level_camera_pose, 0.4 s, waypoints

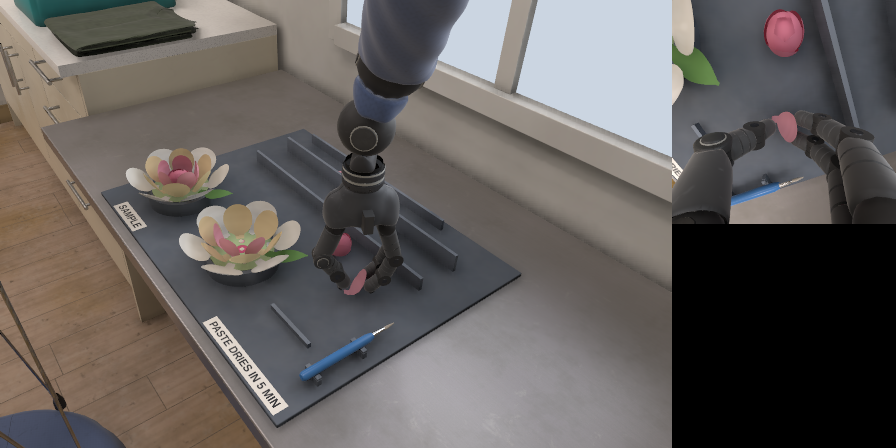R 50 589 656, 0 100 0, 98 0 18, 20, tips 0 -22 176, 15 22 178, -15 19 178. Base. Camera 634, 2 60 80, 100 -3 0
R513647414500600500598500518020t500500500i500500500m500500500 B500500500

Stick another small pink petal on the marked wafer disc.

R512644414500600500598500518008t500506500i500494500m500492500
